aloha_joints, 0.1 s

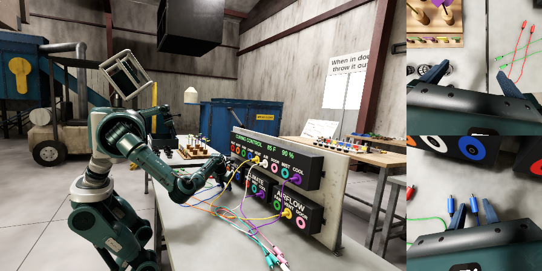R joints 46 28 -50 89 43 -72 16, 582 -120 15, 45 24 -86, 47 -88 0, 38. L joints -30 89 48 121 92 -85 16, 396 386 223, 36 -9 -93, -25 -97 0, 110. Torso joints 335. Base. Camera 77 -1038 469, 35 92 -16, 94 -35 5
[-0.517, 1.548, 0.836, 2.116, 1.611, -1.487, 0.283, 1.00, 0.810, 0.489, -0.875, 1.553, 0.756, -1.262, 0.274, 0.35, 0.335, 0.000, 0.000, 0.000]

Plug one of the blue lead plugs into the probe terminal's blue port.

[-0.517, 1.549, 0.836, 2.116, 1.611, -1.486, 0.283, 1.00, 0.811, 0.490, -0.875, 1.553, 0.757, -1.262, 0.274, 0.00, 0.335, 0.000, 0.000, 0.000]
